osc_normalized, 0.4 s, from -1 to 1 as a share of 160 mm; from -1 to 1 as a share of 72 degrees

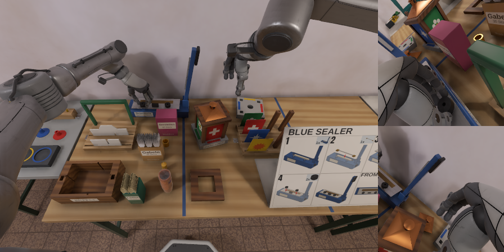R 583 -114 324, 0 0 -100, 98 19 0, 64, tips 12 11 134, 26 91 135, 7 91 136, -11 43 71. L 737 251 82, 1 0 -100, 16 99 0, 23, tips 15 -32 134, 25 -73 136, 5 -67 134, -10 -45 60. Base. Head 2 50. Camera 134 4 654, 63 3 -77, 4 -100 0

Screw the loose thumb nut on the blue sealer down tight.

[0.002, -0.001, -0.001, 0.000, 0.000, 0.000, -0.24, 0.000, 0.000, 0.000, 0.000, 0.000, 0.000, 0.000, 0.000, 0.000, 0.000, 0.000, 0.000, 0.002, -0.002, 0.000, -0.001, 0.000, 0.055, 0.44, 0.000, 0.013, -0.006, 0.000, 0.000, 0.000, 0.007, -0.021, 0.006, 0.000, 0.006, 0.031, 0.000, 0.000, 0.000, 0.000, 0.000]
